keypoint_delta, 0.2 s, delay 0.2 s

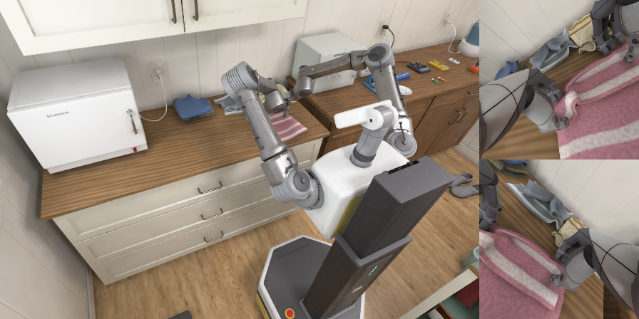R 252 905 1274, 0 100 0, -57 0 82, 34, tips 14 24 134, 25 75 135, 7 73 134, -11 70 131. L 134 904 1149, 3 100 -4, 57 -5 -82, 42, tips 14 -20 134, 24 -77 134, 6 -80 134, -11 -76 131. Base. Camera 1375, 2 71 71, 100 -3 0

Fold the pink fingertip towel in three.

R499504509494499501507499499t501503500i500500500m500501501r500501500 L487503520496500492501501506t500499500i500497501m500496501 B500500500
